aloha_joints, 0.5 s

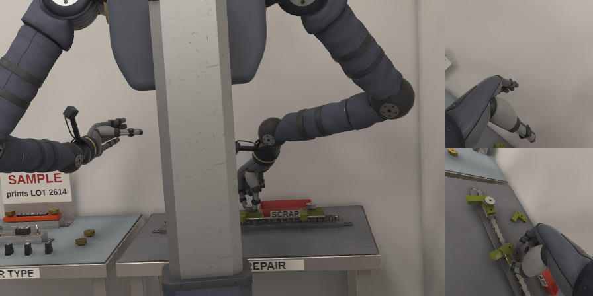R joints 15 41 -61 105 10 -47 41, 414 -132 62, -1 0 -100, 90 43 -1, 19, tips 15 23 124, 15 71 126, 6 43 74, -10 40 66, -21 39 60. L joints -16 37 -20 106 16 20 98, 457 158 278, 39 -92 6, -91 -40 -11, 96, tips 15 12 123, 21 -106 124, 4 -106 125, -13 -107 122, -28 -104 102. Torso joints 930. Camera -1419 22 527, 98 -5 -17, -6 -100 -6
[-0.278, 0.642, -0.345, 1.849, 0.275, 0.346, 1.714, 1.00, 0.015, 0.012, 0.123, 0.021, -0.106, 0.124, 0.004, -0.106, 0.125, -0.013, -0.107, 0.122, -0.028, -0.104, 0.102, 0.270, 0.722, -1.057, 1.832, 0.181, -0.814, 0.724, 0.20, 0.015, 0.023, 0.124, 0.015, 0.071, 0.126, 0.006, 0.043, 0.074, -0.010, 0.040, 0.066, -0.021, 0.039, 0.060, 0.930]

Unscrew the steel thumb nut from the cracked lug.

[-0.278, 0.642, -0.344, 1.849, 0.275, 0.346, 1.714, 1.00, 0.015, 0.012, 0.123, 0.021, -0.106, 0.124, 0.004, -0.106, 0.125, -0.013, -0.107, 0.122, -0.028, -0.104, 0.102, 0.048, 0.260, -0.768, 1.747, -0.421, -1.515, 1.452, 0.19, 0.015, 0.024, 0.124, 0.015, 0.071, 0.125, 0.006, 0.044, 0.074, -0.010, 0.041, 0.065, -0.021, 0.039, 0.059, 0.930]
